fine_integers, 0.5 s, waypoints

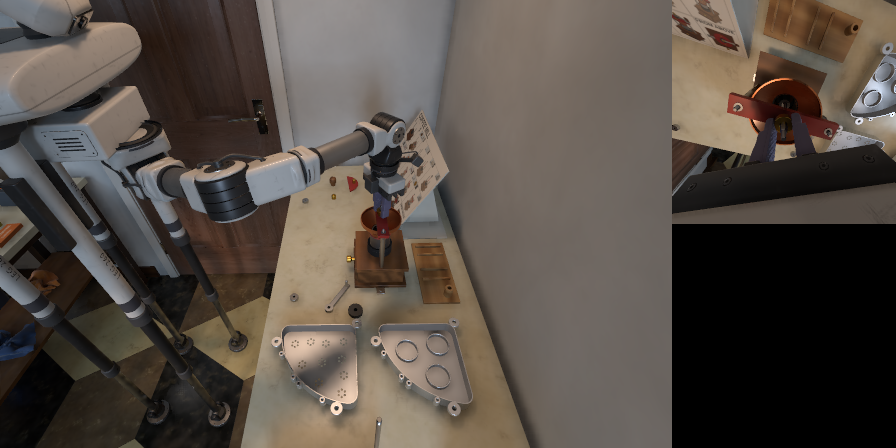R 802 -1 231, -1 0 -100, 50 -87 -1, 22. Base. Camera 720 -667 786, -4 74 -67, 100 1 -5
80229,-80,23118,-30300,-8118,175,2224,0,0,0

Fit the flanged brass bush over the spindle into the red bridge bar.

80411,-266,23011,-30294,-8113,210,122,12,-7,0
